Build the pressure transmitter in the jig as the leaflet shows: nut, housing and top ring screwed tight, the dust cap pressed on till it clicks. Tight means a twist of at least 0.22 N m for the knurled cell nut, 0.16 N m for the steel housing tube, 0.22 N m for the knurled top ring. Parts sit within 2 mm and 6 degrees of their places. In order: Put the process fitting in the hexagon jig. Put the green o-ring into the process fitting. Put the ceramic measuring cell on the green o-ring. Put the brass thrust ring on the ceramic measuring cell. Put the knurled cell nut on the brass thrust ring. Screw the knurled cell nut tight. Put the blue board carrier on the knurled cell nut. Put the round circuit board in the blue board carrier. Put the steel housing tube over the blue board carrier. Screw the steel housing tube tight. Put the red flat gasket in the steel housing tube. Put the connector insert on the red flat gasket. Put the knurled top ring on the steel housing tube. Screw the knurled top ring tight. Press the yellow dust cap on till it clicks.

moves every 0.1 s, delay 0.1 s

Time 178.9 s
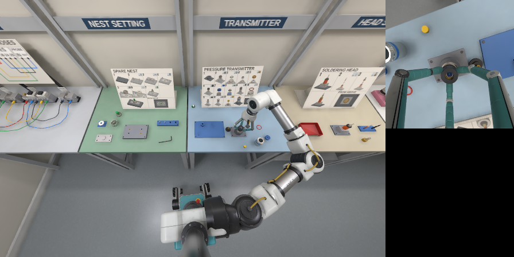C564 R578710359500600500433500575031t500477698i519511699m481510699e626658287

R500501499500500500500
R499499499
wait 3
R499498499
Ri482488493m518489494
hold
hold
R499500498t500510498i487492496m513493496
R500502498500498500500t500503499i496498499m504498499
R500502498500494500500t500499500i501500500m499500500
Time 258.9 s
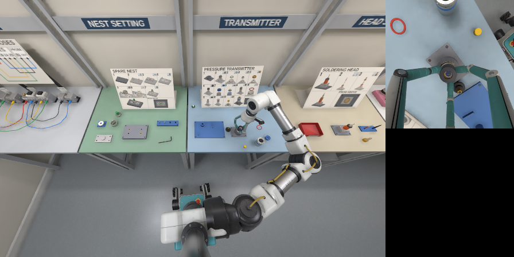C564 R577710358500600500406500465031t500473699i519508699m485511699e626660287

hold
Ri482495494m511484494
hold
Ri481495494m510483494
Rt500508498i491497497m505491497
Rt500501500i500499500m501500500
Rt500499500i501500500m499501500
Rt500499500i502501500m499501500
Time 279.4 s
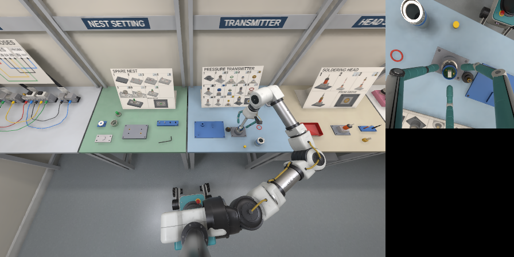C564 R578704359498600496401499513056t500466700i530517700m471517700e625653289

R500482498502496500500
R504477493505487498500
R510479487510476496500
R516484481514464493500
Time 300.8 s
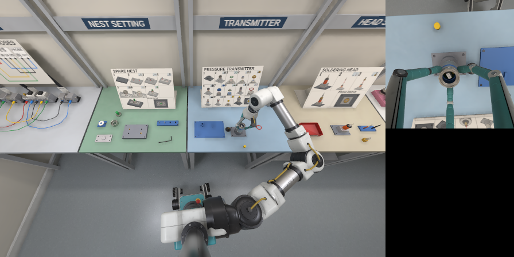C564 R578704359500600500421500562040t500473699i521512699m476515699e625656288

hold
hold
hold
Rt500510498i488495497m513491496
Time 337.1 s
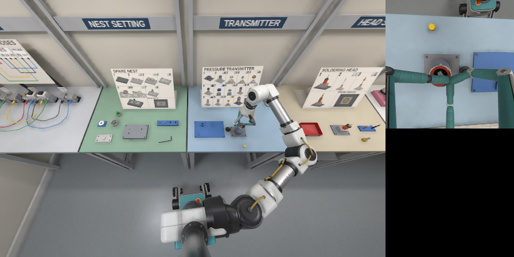C564 R573707360493599487413501549000t500493667i505503666m495504667e621657295

Rt500498500i501501500m499501500
Rt500497500i502501500m498501500
Rt500497500i502502500m497502501
Ri502501500m496502501
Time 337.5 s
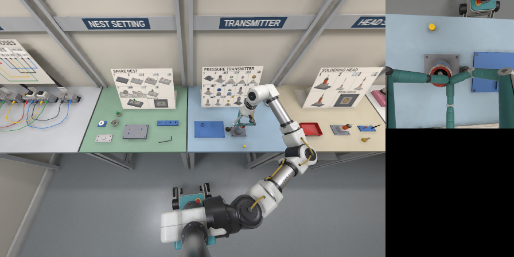C564 R573707360493599487413501549004t500490667i507504666m494505666e621657295

hold
Rm497501501
R499498499m497501501
R499496499
R499486499
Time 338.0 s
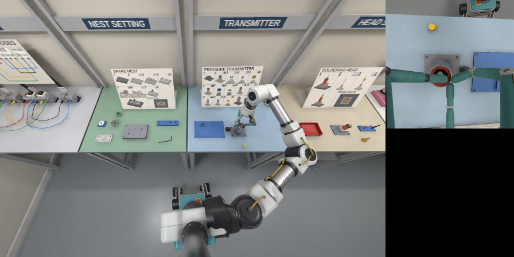C564 R573707360493599487413500549008t500489667i508504667m491506667e621657295

R499475499i501501500e499490502
R499467498i502501500m501499500e498482504
R499467498e499481502
R499476498t500499501i501501501e499486502
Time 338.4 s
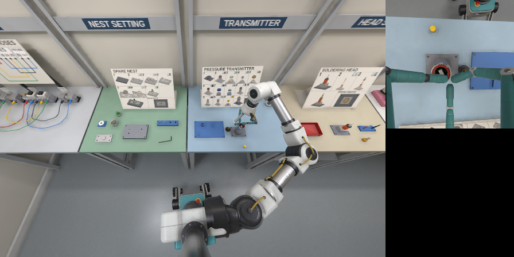C564 R573700360493599487413500549010t500489667i509505667m490506667e621652295

hold
hold
hold
hold
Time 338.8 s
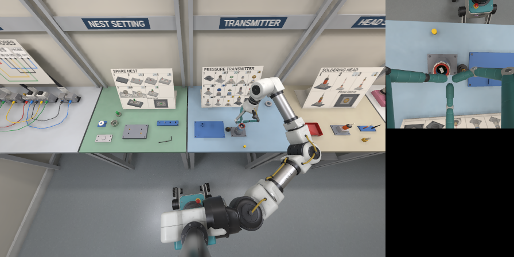C564 R573695360493599487413501549011t500488668i510506668m490506667e621650295

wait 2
R499499499
hold
R499500499
hold
R499499499
hold
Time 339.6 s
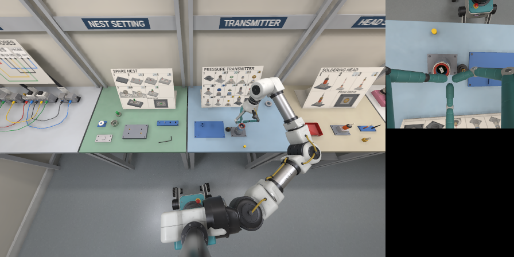C564 R573695360493599487413500549011t500488668i510506668m490506667e621650295

hold
Rt500499501i501500501m499500501
Rt500489511i510505512m490505512
Rt500461528i533519528m467519528
Rt500434530i550529530m450529530
Rt500435516i553531517m446531517
hold
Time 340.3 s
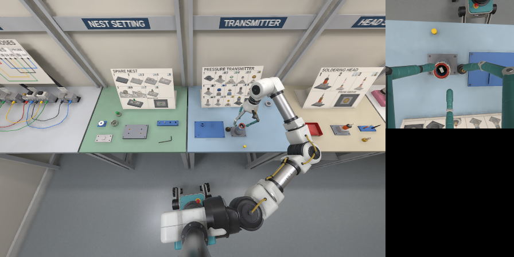C564 R573695360493599487413500549117t500430701i554531700m446531700e621650295

Rt500484498i520512498m479512498
hold
Rm495503499
R498498500500498500500t500504500i497498500m504498500
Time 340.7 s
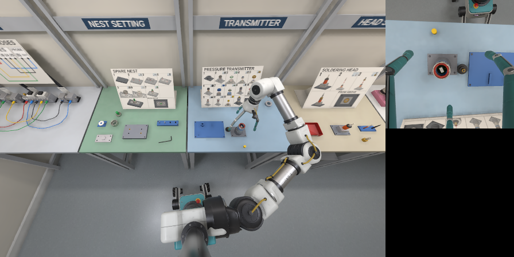C564 R573695360493599487413500549175t500404699i582548700m417548699e621650295

R496495507501493501500t500510500i491495500m510495500e496495505
R494494515503486501500t500512500i490494500m511494500e492490510
R489499520505478501500t500512500i491494500m510494500e490492512
R485508520506471501500t500512500i490494500m510494500
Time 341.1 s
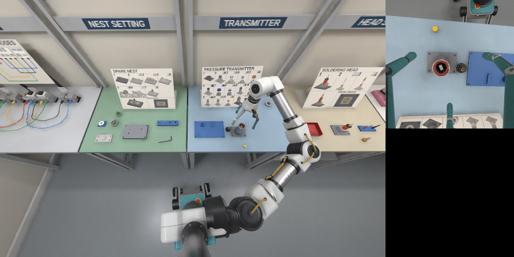C564 R572695363494599488408499540155t500416700i572542700m428542700e619648298

R480520515507462500500t500512500i490495500m510494500
R477530507508455500500t500512500i490495500m510494500
R475536497509452499500t500512500i490494500m510494500
R475536488508455499500t500512500i490494500m510494500
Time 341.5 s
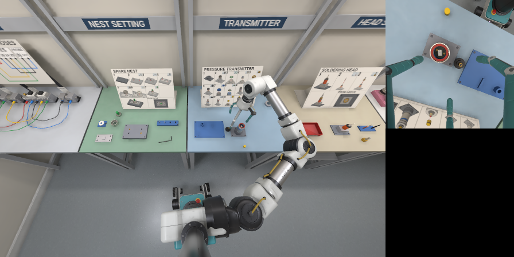C564 R567702368497600494400497498124t500432700i560535700m441534700e617651301

R478528482506465499500t500512500i490494500m510494500
R482519482504477499500t500512500i490494500m510494500
R488510486502488500500t500512500i490494500m510494500
R494504492t500512500i490494500m510494500
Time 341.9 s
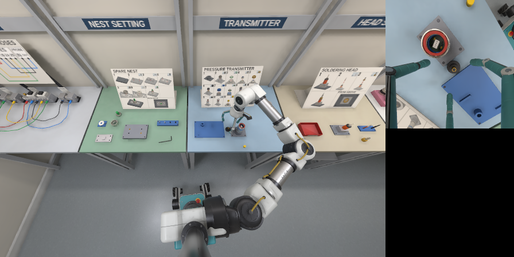C564 R560711364500600500408500461093t500448700i546527700m454526699e618654299

Rt500512500i490494500m510494500
Rt500512500i490494500m510494500
Rt500512500i489494500m510494500
Rt500512500i489494500m511494500
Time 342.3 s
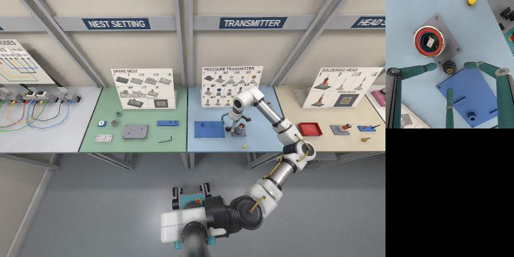C564 R559712363500600500409500459062t500464700i534519700m467519700e619654298

Rt500512500i489494500m511494500
Rt500512500i489494500m511494500
Rt500505500i490494500m509495500
Rt500504500i495497500m504497500
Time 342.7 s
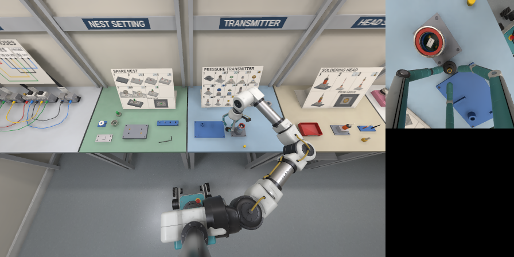C564 R559712363499600500409500459034t500479700i521513700m479512700e619654298

R499501499t500503499i497498499m502499499
R499502498t500508498i493496497m507496497
R499504498t500501500i499499500m501500500
R499505498t500498501
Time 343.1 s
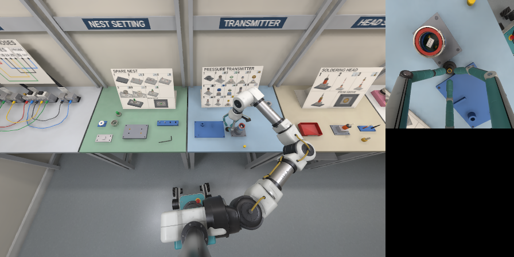C564 R559713363499600500409500459015t500486698i512507698m487507698e619654298

R499505499
R499505499500500499500
R499505499
R499505498
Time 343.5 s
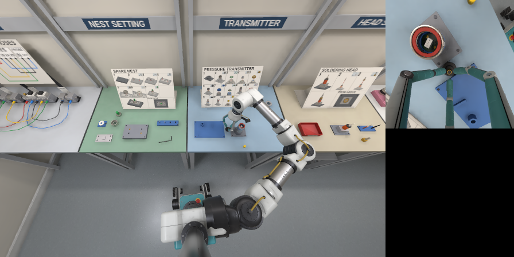C564 R559715363500600500409500459021t500483700i514508699m485509699e619655298

R499505498
R500505499
R500505499
R499504499
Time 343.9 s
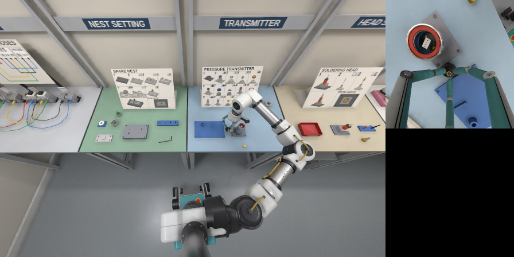C564 R559717363500600500409500459021t500483700i514508700m485509699e619656298

R499503499
hold
hold
hold
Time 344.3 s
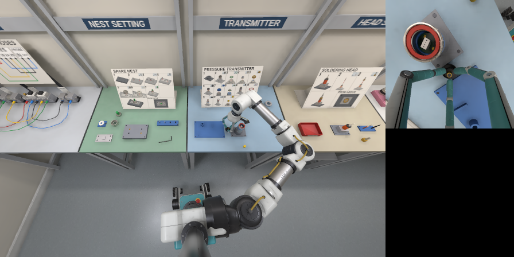C564 R560719363500600500409500459021t500483700i514508700m485509699e619656298

hold
Rt500505500i496498500m504498500
hold
Rt500505500i496497500m504498500
Rt500505500i496497500m504498500
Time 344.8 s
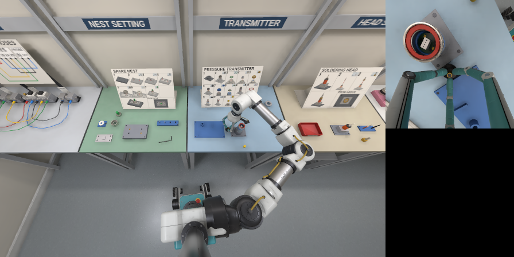C564 R560719363500600500409500459013t500488700i511506700m488507699e619656298

Rt500505500i499500500m504498500
Rt500502499i497498499m502498499
Rt500507497i491495496m508495496
Ri490494496m509494496
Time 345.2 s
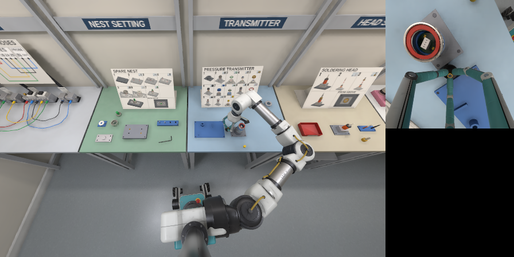C564 R560718363500600500409500459009t500490699i510506700m490506699e619656298

R499494499t500507497i490494496
R499483499t500508497m509494497
R501466498t500509497i490494496m510493496
R504449498i489493496m511493496e500482501
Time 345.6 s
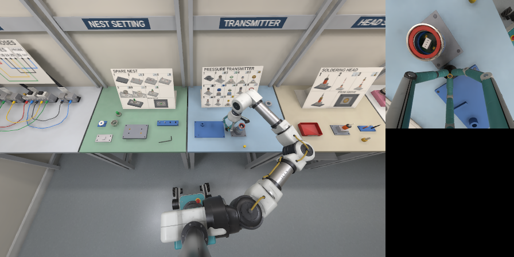C564 R560714363500600500409500459007t500491699i509505699m490506699e619655298

R510439497e502478498
R518438495
R527446493
R536461491
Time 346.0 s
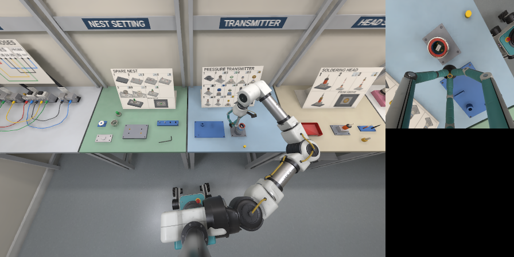C564 R564697362500600500409500459007t500491699i509505699m491506699e619649297

R538479490
R535495491
R525503493
R514504496
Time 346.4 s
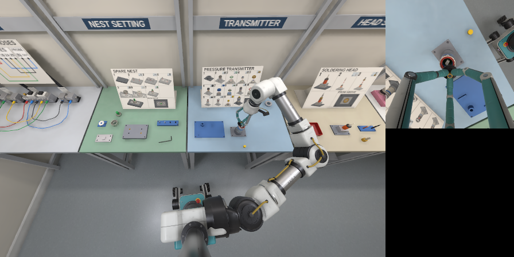C564 R576691360500600500409500459007t500491699i509505699m491506699e624647290

hold
hold
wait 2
R500499498499500500500
R500500498
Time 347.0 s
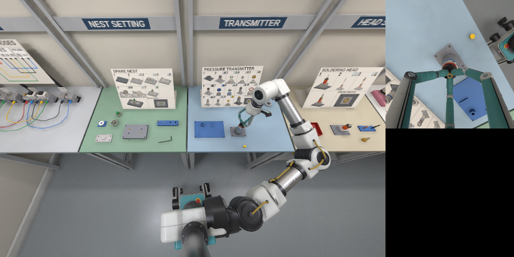C564 R578692359500600500409500459007t500491699i509505699m491506699e625647289

R500502498
R500504498499500500500m511492496
R499505498
R499506499
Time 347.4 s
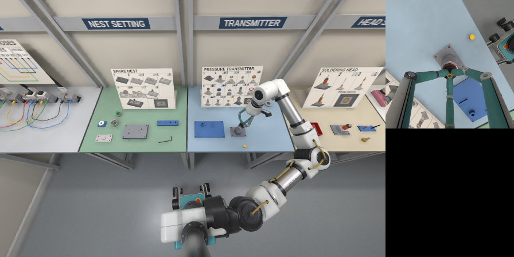C564 R578693359500600499409499459007t500491699i509505699m491506699e625648289

R499506499
R499505499
R499504499
R499503499
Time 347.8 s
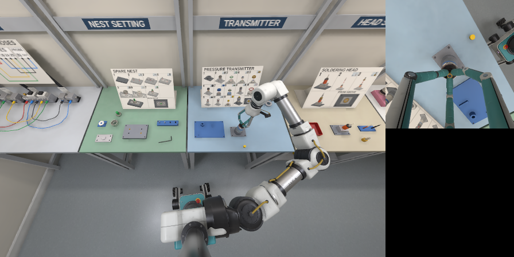C564 R578696359500600498409499459007t500491699i508505699m491505699e625648289

hold
R499498499t500510496i488493495m511492495
Rt500511496m512491494
hold
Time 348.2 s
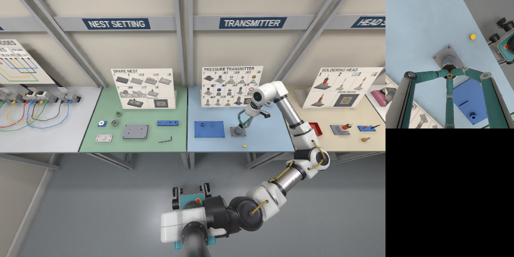C564 R578696359500600498409499459007t500491699i508505699m491505699e625649289

Ri488492495
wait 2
R499499498t500508497i491494496m509494496
Rt500503499i497498499m503498499
Rt500499500i501500500m499500500
Rt500499500i501501500m499501500
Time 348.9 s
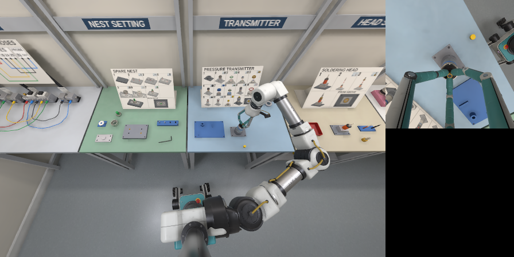C564 R578696359500600498409499459008t500490699i509505699m490505699e625649289

Rt500498500i502501500m499501500
Rt500498500i502501500m498501500
Rt500497500i503502500m497502500
Rt500497500i503502500
hold
R499498499t500498500
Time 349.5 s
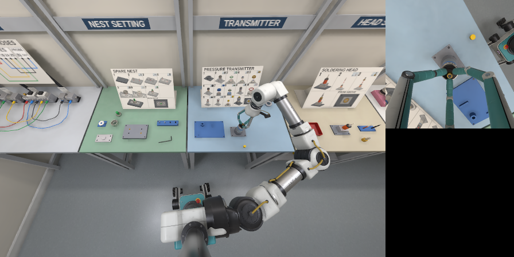C564 R578696359500600498409499459018t500485699i514508699m486508699e625649289

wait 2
R499497499
R499489499
R499481499
R499475499
